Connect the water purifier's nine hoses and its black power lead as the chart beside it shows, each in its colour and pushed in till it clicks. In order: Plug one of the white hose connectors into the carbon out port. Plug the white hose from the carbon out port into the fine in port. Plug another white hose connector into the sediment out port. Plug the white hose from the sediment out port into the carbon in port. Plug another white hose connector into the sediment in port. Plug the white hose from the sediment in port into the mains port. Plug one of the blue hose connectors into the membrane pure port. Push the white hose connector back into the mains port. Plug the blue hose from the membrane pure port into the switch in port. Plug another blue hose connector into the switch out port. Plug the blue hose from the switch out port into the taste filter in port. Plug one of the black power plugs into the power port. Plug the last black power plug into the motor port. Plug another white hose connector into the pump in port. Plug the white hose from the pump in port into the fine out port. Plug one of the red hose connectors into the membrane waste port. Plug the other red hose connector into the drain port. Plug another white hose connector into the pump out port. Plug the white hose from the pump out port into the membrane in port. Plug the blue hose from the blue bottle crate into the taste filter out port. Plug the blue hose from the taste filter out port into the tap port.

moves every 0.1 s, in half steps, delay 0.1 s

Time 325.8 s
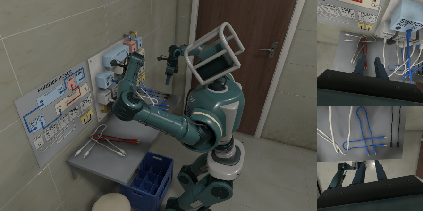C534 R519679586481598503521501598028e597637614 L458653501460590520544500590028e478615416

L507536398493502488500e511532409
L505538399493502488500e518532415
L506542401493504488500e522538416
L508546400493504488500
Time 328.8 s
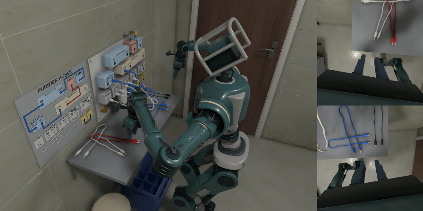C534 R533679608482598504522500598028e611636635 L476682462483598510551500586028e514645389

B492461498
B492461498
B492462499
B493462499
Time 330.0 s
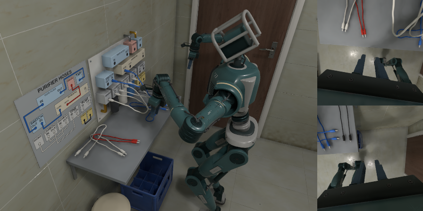C534 R561679648482598504523501597028e640637675 L502682504483598510552500586028e539645431

B497484499
B498488499
B498492500
B499496500
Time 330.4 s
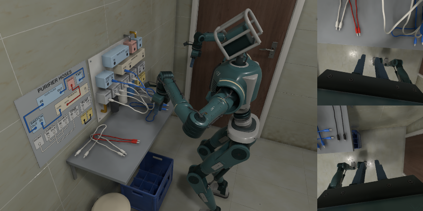C534 R564679654482598504524501597028e643637679 L505682509483598510552500585028e542645436

hold
hold
hold
hold
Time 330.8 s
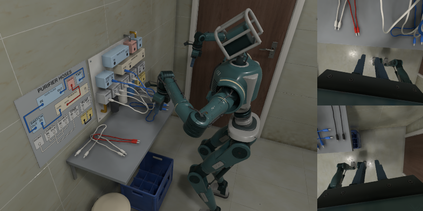C534 R565679654482598504524501597028e644637680 L506682510483598510552500585028e542645436

R499500498
R489504494501494502500
R478510490502486504500
R467516484500478504500
R459518476499472507500
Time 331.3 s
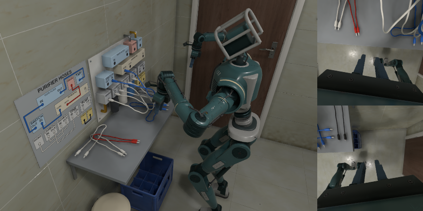C534 R562680653480598503517500599028e640635680 L506682510483598510552500585028e542645436

R451520471499466509500
R445522469499464509500
R443526468499462509500
R443526468498462510500
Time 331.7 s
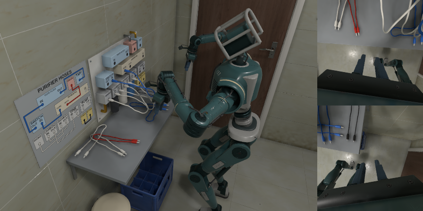C534 R551685646474597497492501600028e631632680 L506682510483598510552500585028e542645436

R445524467498462510500e457490497
R445524467496462511500e455494496
R446524465496462511500e452498494
R446524466496464511500
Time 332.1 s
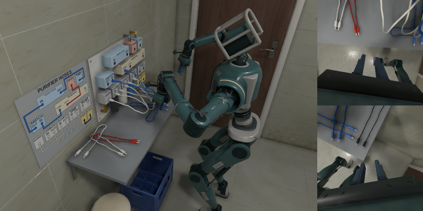C534 R539690639469594488464501593028e621631679 L506682510483598510552500585028e542644436

R446524466495464509500
R446522465493462509500
R446524465493462509500
R446524466492462508500
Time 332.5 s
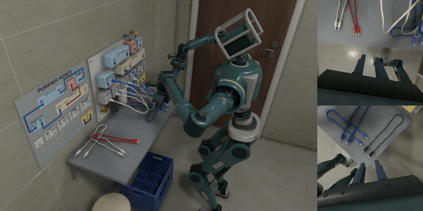C534 R527695631468592476440500580028e609634677 L506682510483598510552500585028e542645436

R448524466492462508500
R447522464492462508500e442520481
R447522464492462506500
R450522465492464506500
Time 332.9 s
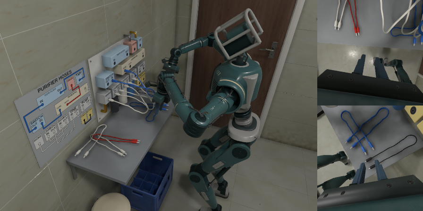C534 R516700624472589463420500560028e597639673 L506682510483598510552500585028e542645436

R454526468492466506500
R460528473492468506500
R475532482494478502500
R490536491496488502500
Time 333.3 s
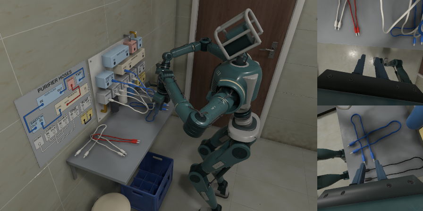C534 R507706618480585452408500539028e586647668 L506682510483598510552500585028e542645436

R498526494499494503500
R499516498
R500506500500498500500
hold
